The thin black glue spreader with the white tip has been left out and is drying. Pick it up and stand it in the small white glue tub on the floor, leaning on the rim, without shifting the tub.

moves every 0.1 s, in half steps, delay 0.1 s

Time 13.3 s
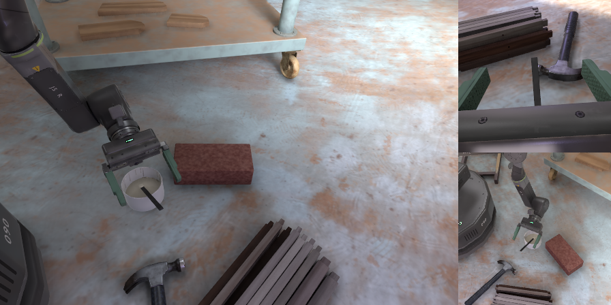C546 R468618336552533421416500445110e417513365

R479426530
R480432528
R485442524
R489460517
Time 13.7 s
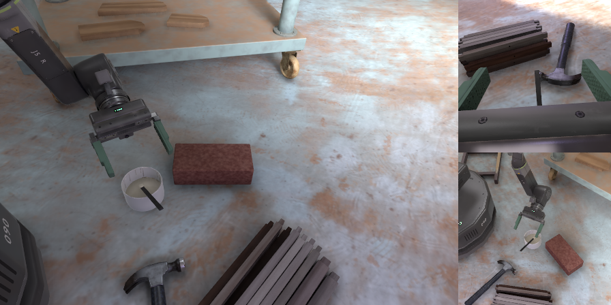C546 R464603342552533421416500445110e412499368

R494474510
R496488502
hold
hold
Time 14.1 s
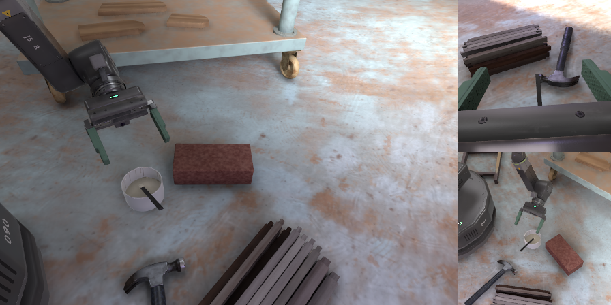C546 R463598344552533421416500445110e410493369

hold
R500498500
hold
hold
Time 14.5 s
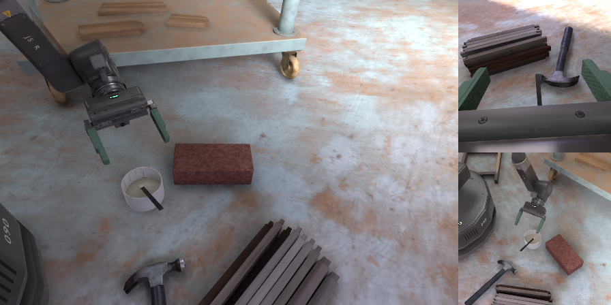C546 R463598344552533421416500445110e410493369

hold
hold
hold
hold
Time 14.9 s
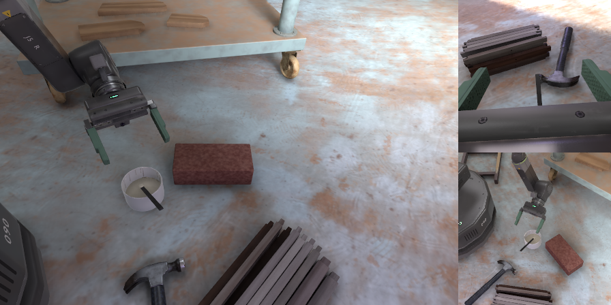C546 R463598344552533421416500445110e410493369

done
